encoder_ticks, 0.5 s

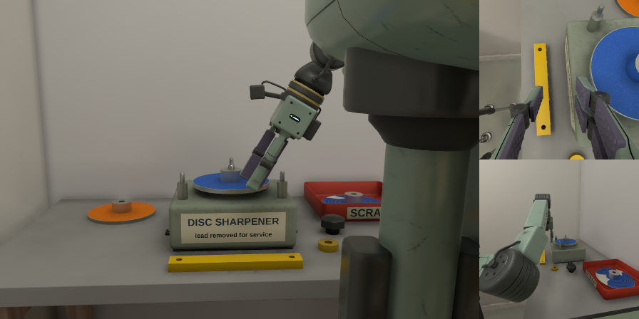R joints 42 97 -52 116 -63 90 -4, 580 206 147, 2 50 -87, 100 -3 1, 42. Torso joints 605. Camera -129 240 304, 98 -1 -18, -1 -100 0
2521,3148,1457,3368,1337,3073,1998,42,605

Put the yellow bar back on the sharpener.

2510,3122,1367,3479,1290,3063,2022,42,605
